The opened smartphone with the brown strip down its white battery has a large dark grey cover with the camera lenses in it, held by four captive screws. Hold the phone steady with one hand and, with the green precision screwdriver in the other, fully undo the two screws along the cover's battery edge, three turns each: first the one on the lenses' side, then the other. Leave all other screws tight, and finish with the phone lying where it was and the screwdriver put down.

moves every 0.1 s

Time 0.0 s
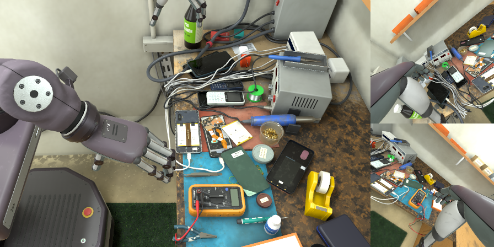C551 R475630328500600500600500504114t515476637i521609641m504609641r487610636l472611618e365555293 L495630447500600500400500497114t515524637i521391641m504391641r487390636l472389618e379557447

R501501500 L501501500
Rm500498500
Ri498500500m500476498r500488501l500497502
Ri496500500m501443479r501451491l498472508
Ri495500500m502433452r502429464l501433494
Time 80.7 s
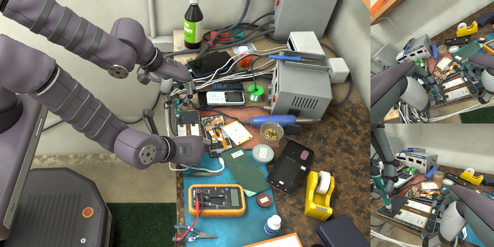C551 R504688379504586550600493504040t514503634i515581635m507535580r491532570l478532562e417575347 L496667402503600491403501475003t515467639i524451640m507446640r491471561l478467554e394564387

L501497499500500501500
Rt499501500 L500492499500508501500
L502485500499521502500
L502484502498532501500
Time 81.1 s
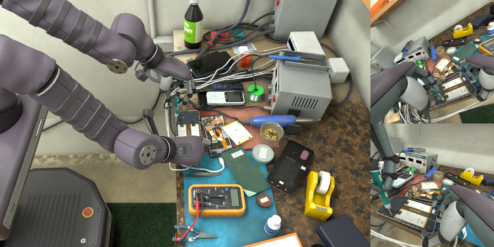C551 R504689379504586550600493504040t514503634i515582635m507535580r491532570l478532562e417575347 L495665401501600491401500485003t515467639i524451640m507446641r491471561l478467554e394561395

Ri500499499 L504488503498536501500
L503493501499538500500e509498578
Rt500500499 L503496500499538500500e512506562
L503498499499540500500e516512552
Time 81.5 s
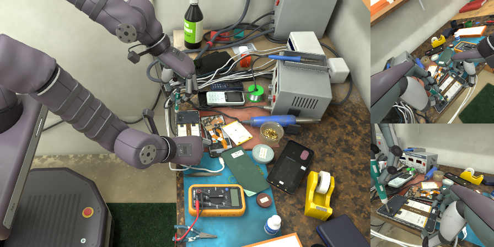C551 R504689379504587550600494504041t514503634i515582634m507535580r491532570l478532562e418575347 L496661402495599491405498530003t515467639i524451640m507447641r491471561l478467554e398559423

L503499499498543500500
Ri500498500 L503500499498548500500
L503500498498556500500
L503501497498563501500
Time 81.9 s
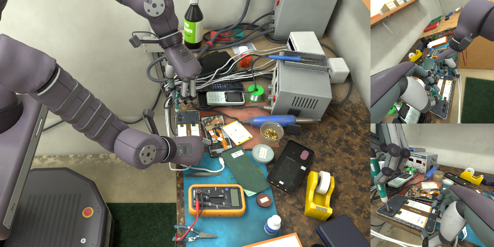C551 R504689379504587550600493504041t514502633i515582634m507535580r491532570l478532562e418575347 L496661402491599495437498578003t515467639i524451640m507447641r491471561l478467554e407567437

L502501496498566501500
Rt499501501 L502502497498567501500
L501504497498567501500
L501506497499568502500
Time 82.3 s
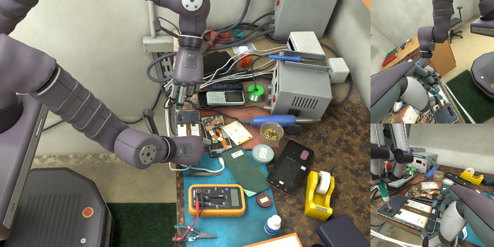C551 R504689379504587550600493504041t514502634i515582634m507535580r491532570l478532562e417575347 L496661401489599502514500599003t515467639i524451640m507447641r491471561l478467554e424583437

L501509496500568502500
Ri500498500 L501509496500560502500
L500508497500539502500
hold
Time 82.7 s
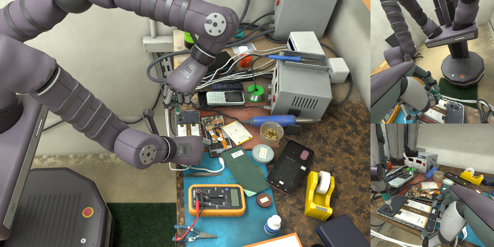C551 R504689379504587550600494504041t514502634i515582634m507535580r491532570l478532562e417575347 L496663401492599509576501565003t515467639i524451640m507447641r491471561l478467554e436598426

hold
Rt500501499
L501501499500501500500
Ri500497500
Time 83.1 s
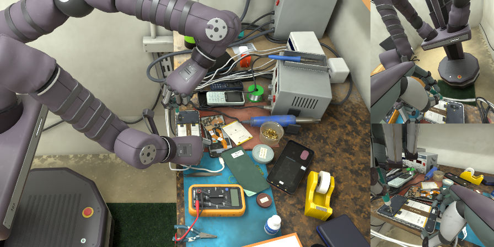C551 R504689379504587550600494504041t514503634i515582634m507535580r491532570l478532562e417575347 L496663401492599509579501561003t515467639i524451640m507447641r491471561l478467554e437598425

Rt499500500
L501502499501500500500
L502503499503500500500
L501503499504500499500
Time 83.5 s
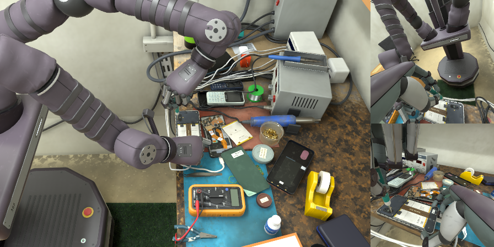C551 R504689379504586550600493504041t514502634i515581635m507535580r491532570l478532562e417575347 L496663401492599510579500561003t515467639i524451640m507447641r491471561l478467554e437598425

hold
hold
Rt500501500
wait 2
L502503501
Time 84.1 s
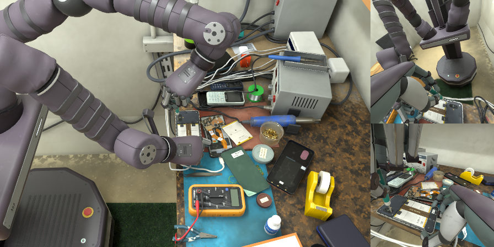C551 R504689379504587550600493504041t514502634i515581635m507535580r491532570l478532562e417575347 L496664401493599513579498561003t515467639i524451640m507447641r491471561l478467554e436598424

L503505502
Rt499502500 L503506502
L502505501
Ri499498500 L501504500
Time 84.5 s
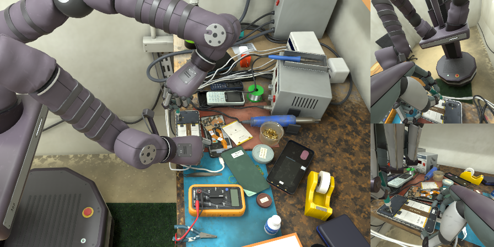C551 R504689379504587550600493504041t514503634i515581635m507535580r491532570l478532562e417575347 L496665401493599513579498561003t515467639i524451640m507447641r491471561l478467554e437598425

hold
Ri500498500
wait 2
L501499499
Rt500501500i500498499 L501498499
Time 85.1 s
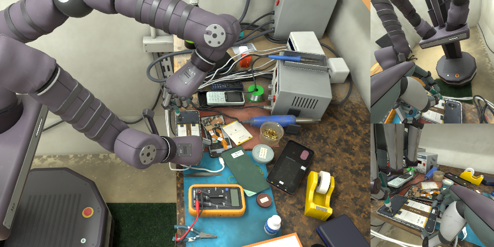C551 R504689379504586550600493504040t514503634i515582635m507535580r491532570l478532562e417575347 L496665401493599513579498561003t515467639i524451640m507447641r491471561l478467554e437598425

L502498499
L502500499
L502504499
L501508499
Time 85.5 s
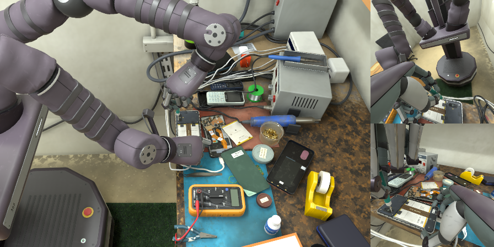C551 R504689379503587550600494504041t514503634i515582634m507535580r491532570l478532562e417575347 L496665401493599513579498561003t515467639i524451640m507447641r491471561l478467554e437598425

L501509500
L501507500
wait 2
Ri500497500
Rt499500499
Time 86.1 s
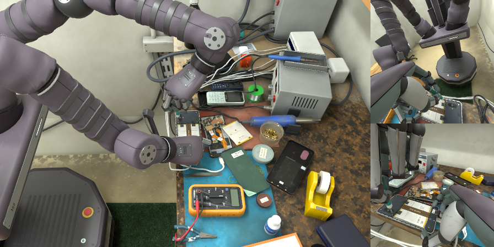C551 R504689379503587550600494504041t514502634i515582634m507535580r491532570l478532562e417575347 L496667401493599513579498561003t515467639i524451640m507447641r491471561l478467554e437599425

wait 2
L502500500
Ri500498500 L502498500
Rt500501501
hold
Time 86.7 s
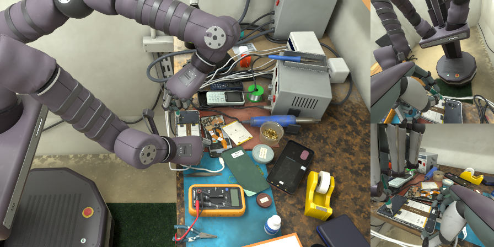C551 R504689379504587550600493504041t514502633i515581634m507535580r491532570l478532562e417575347 L496666401493599513579498561003t515467639i524451640m507447641r491471561l478467554e437599425

L501502499
L501503500
L501504500
Rt500502500 L501504500
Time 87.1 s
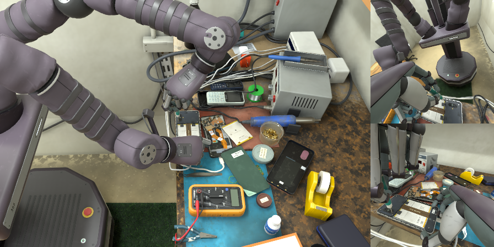C551 R504689379504587550600494504041t514502634i515581634m507535580r491532570l478532562e417575347 L496667401493599513579498561003t515467639i524451640m507447641r491471561l478467554e437599425

hold
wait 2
Rt499501499 L501500500
L501499500
L501498500
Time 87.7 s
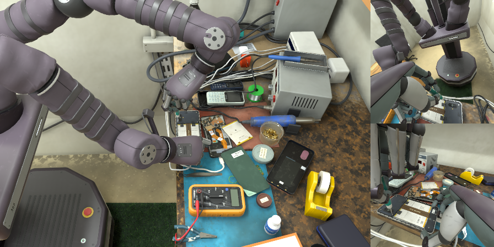C551 R504689379504587550600494504040t515503634i515581635m507535580r491532570l478532562e417575347 L496667401493599513579498561003t515467639i524451640m507447641r491471561l478467554e437599425

hold
L502501500
Ri499498500 L501503500
L501505500
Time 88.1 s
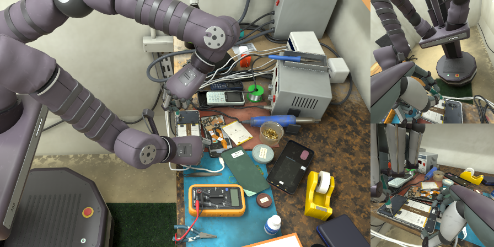C551 R504689379504586550600493504040t514503633i515581635m507535580r491532570l478532562e417575347 L496666401493599513579498561003t515467639i524451640m507447641r491471561l478467554e437598425

L501505500
hold
hold
L502500500
Ri500497500 L502498500
